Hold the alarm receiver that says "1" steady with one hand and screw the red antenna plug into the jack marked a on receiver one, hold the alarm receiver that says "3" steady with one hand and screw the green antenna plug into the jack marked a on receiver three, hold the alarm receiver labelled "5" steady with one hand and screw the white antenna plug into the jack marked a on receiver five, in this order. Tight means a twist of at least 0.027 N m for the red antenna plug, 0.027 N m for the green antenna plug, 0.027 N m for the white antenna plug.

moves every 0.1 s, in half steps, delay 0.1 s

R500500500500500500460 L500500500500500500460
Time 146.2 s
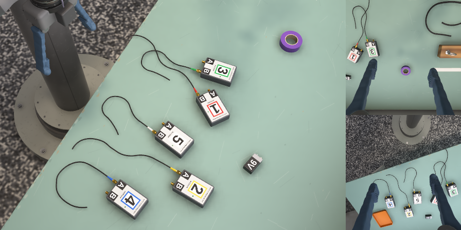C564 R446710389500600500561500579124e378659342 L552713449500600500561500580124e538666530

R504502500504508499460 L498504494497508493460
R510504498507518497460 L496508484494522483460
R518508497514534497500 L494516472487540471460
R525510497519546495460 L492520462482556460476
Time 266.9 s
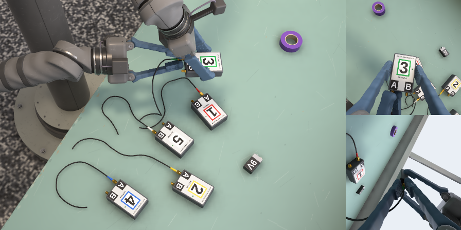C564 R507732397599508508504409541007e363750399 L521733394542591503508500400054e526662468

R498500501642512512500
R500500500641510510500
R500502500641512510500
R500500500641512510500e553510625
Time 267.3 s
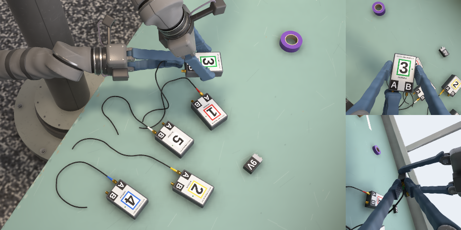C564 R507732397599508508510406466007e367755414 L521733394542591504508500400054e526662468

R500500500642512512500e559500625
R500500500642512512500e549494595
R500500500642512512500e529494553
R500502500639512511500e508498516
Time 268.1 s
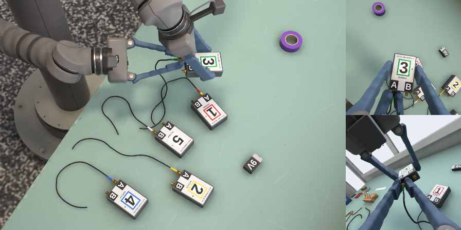C564 R507732397599508508503550413007e378755437 L521733394542591504508500400054e526662468

R500500500642512512500e500500500
R500500500644512511500e497500499
R498500501644510511500e501500502
R498500501644510511500e497500499
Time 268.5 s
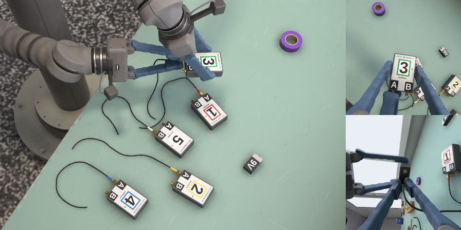C564 R507732397599508507494598482007e378755436 L521733394542591503508500400054e526662468

R498500501642510512500e499500498
R500500500642512512500e497500497
R500500500624510510500e496500495
R500500500579506506500e496500495
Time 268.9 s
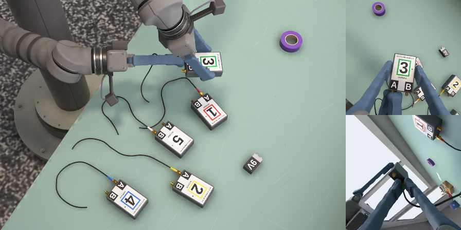C564 R507732397599508507489570571007e377755436 L521733394542591503508500400054e526662468

R498500501537502503500e497500497
hold
hold
hold
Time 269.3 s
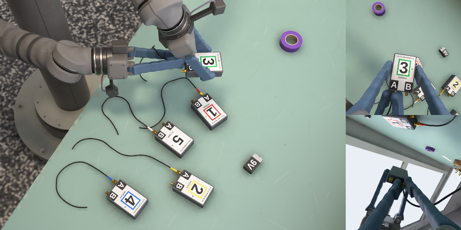C564 R507732397599508507490549586007e377755436 L521733394542591503508500400054e526662468

R500500500500500500510
R500500500500500500509
hold
hold
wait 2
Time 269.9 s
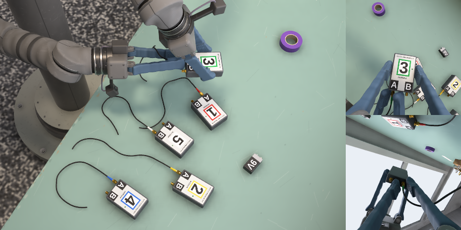C564 R507732397599508508490549586016e377755436 L521733394542591503508500400054e526662468

R500500500496500500500
R500500500460496496500
R500500500414492493500
R499500498378490489500
R500500500363490489500e445496384
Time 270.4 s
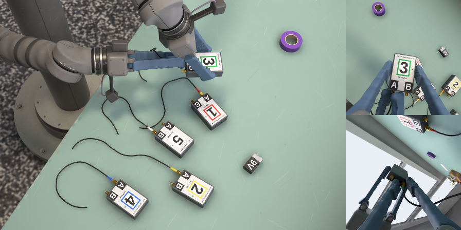C564 R507732397599508508489574567016e375756431 L521733394542591503508500400054e526662468

R498500501358490488500
R498500501358488488500
R498500501358488488500
R500500500358488488500e472462382
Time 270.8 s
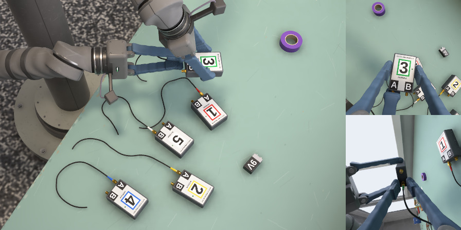C564 R507732397599508507493599487016e366754411 L521733394542591503508500400054e526662468

R500500500358488488500e480466409
R500500500360488487500e490478446
R498500501361488489500e497492480
R500500500359488490500e499498496
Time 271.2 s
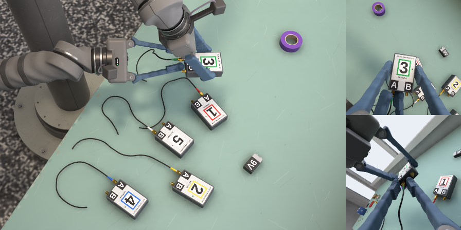C564 R507732397599508507503545411016e362749395 L521733394542591503508500400054e526662468

R500500500358488488500e499500498
R500500500358488488500e500498496
R500500500358488488500e499498496
R500500500358490488500e499500498
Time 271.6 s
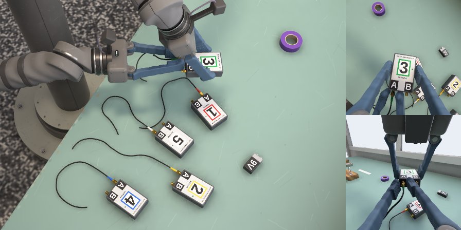C564 R507732397599508508510461409016e362749394 L521733394542591503508500400054e526662468

R500500500358490488500e501500502
R500500500356488489500e499498496
R500500500356488489500e500498496
R500500500356488489500e500498496
